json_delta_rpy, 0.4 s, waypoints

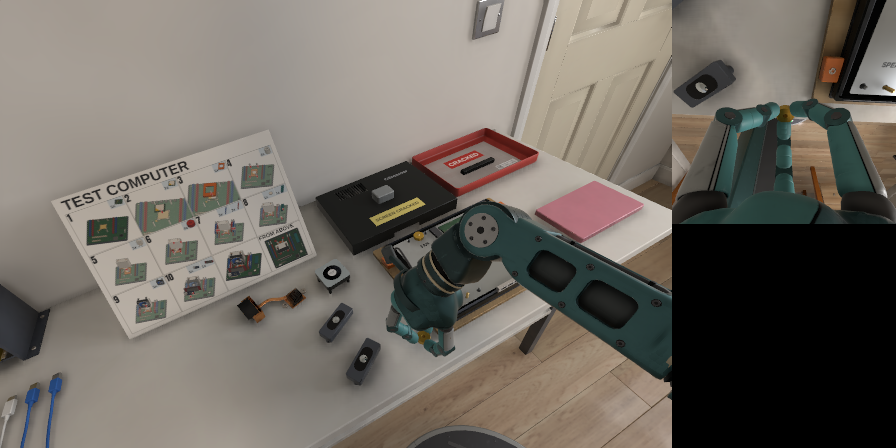R 164 212 50, 0 0 -100, 36 -93 0, 14, tips 0 -15 151, 15 8 152, -13 7 152. Base. Camera -113 183 559, 65 36 -67, 37 -92 -13

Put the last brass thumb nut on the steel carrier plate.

{"arm": {"position": {"x": 22.1, "y": -11.4, "z": 25.2}, "rotation": {"roll": -0.1, "pitch": 0.3, "yaw": -12.5}, "grip": 0.00, "thumb": {"thumb_x": 0.0, "thumb_y": 20.6, "thumb_z": -12.7}, "index": {"index_x": -27.7, "index_y": -15.8, "index_z": -20.4}, "middle": {"middle_x": 26.8, "middle_y": -15.9, "middle_z": -19.9}}, "base": {"forward": 0.3, "left": 0.0, "turn_left": 0.0}}
